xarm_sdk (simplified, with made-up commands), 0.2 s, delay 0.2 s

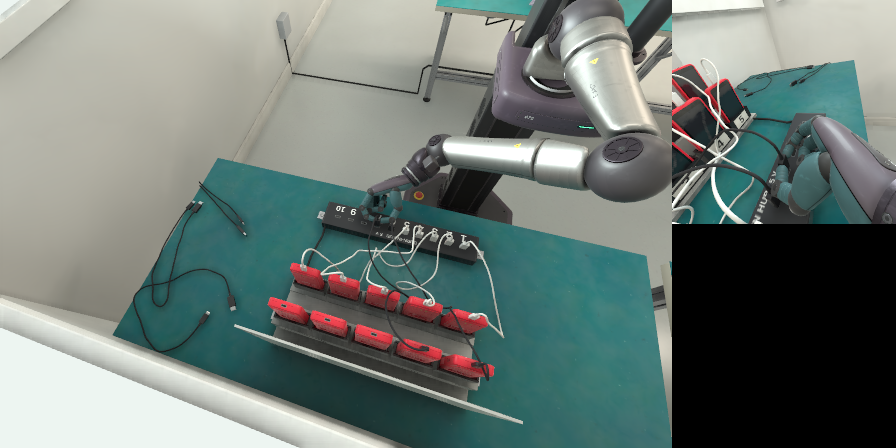R 430 -315 51, 79 0 -61, 3 -100 3, 5, tips 18 32 107, 18 59 109, 6 45 63, -10 43 55, -22 42 50. Base. Camera 789 -274 754, -42 -18 -89, -29 96 -6
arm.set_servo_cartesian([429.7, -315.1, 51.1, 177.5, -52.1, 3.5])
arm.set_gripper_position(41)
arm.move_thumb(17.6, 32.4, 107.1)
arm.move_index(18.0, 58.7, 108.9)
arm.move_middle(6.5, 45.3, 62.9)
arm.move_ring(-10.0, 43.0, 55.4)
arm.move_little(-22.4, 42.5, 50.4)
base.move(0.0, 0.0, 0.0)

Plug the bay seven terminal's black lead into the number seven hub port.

arm.set_servo_cartesian([430.5, -314.6, 47.5, 177.4, -52.0, 3.5])
arm.set_gripper_position(0)
arm.move_thumb(18.9, 47.4, 98.5)
arm.move_index(21.3, 43.2, 99.4)
arm.move_middle(6.5, 45.3, 63.0)
arm.move_ring(-10.3, 43.3, 56.0)
arm.move_little(-22.1, 42.5, 50.4)
base.move(0.0, -0.1, 0.0)
